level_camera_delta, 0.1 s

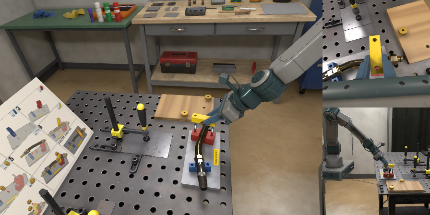R 124 508 561, -62 74 27, 41 0 91, 24. Base. Camera 626, -5 62 78, 100 8 0

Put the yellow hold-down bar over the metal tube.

R501506497499499500476 B500500500
